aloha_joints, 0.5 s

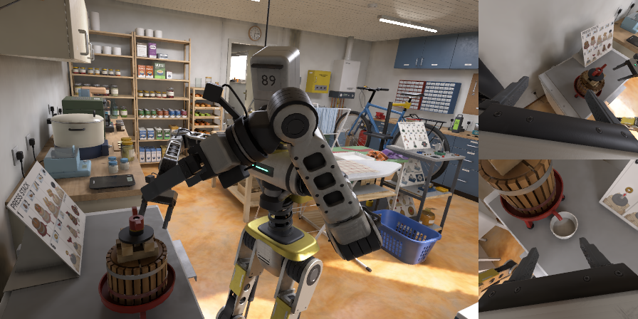R joints 83 82 -95 136 -113 48 19, 391 -217 96, 47 36 -80, 65 -76 4, 80. L joints 90 42 -34 71 -87 94 -34, 561 251 431, 49 -64 -59, -85 -49 -18, 110. Torso joints 461. Base. Camera 766 631 601, -64 -72 -28, -76 65 7
[1.577, 0.741, -0.587, 1.235, -1.523, 1.646, -0.598, 1.00, 1.445, 1.424, -1.659, 2.368, -1.977, 0.836, 0.335, 0.73, 0.461, 0.000, 0.000, 0.000]

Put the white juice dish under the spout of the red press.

[1.577, 0.741, -0.587, 1.236, -1.524, 1.646, -0.597, 1.00, 1.476, 1.505, -1.627, 2.390, -1.866, 0.859, 0.236, 0.73, 0.461, 0.000, 0.000, 0.000]
